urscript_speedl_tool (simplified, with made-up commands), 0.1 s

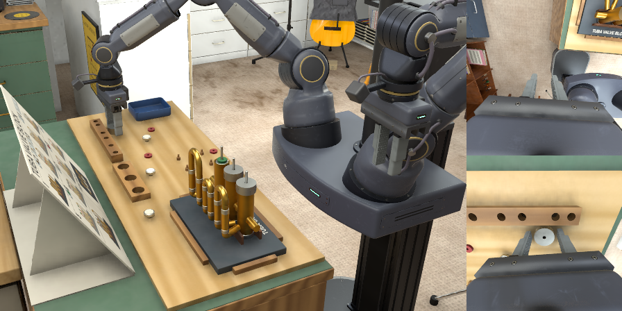R -329 696 1429, 0 100 0, -51 0 86, 52. L 258 459 814, 0 100 0, -44 0 90, 29. Base. Camera 1583, 0 48 88, 100 -1 0

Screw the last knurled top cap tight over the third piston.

right: speedl(in_tool([0.000, 0.000, 0.000, 0.00, 0.00, 0.00]), a=5)
right: rq_move(185)
left: speedl(in_tool([0.000, 0.000, 0.000, 0.00, 0.00, 0.00]), a=5)
left: rq_move(188)
set_base([0.000, 0.000, 0.00])
